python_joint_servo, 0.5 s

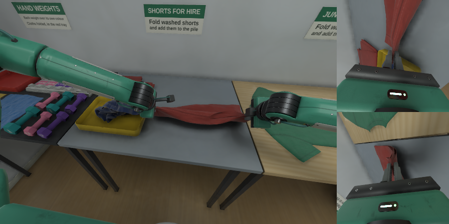R joints 106 58 -114 121 -125 62 -16, 611 -271 912, 61 0 -79, -79 -1 -61, 8. L joints 118 35 -127 122 -123 61 9, 597 151 915, 61 1 -80, -79 -2 -61, 7. Torso joints 546. Base. Head 9 43. Camera 137 11 1342, 72 11 -69, 15 -99 0
right.servo_j([1.850, 1.009, -1.985, 2.120, -2.185, 1.090, -0.274])
right.gripper.move(0.008)
left.servo_j([2.053, 0.612, -2.208, 2.127, -2.142, 1.063, 0.163])
left.gripper.move(0.007)
torso.move(0.546)
base.move(0.000, 0.000, 0.000)
head.move(0.149, 0.753)

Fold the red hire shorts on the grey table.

right.servo_j([1.763, 1.066, -2.017, 2.247, -2.399, 1.107, -0.139])
left.servo_j([1.920, 0.632, -2.193, 2.249, -2.371, 1.196, 0.328])
left.gripper.move(0.008)
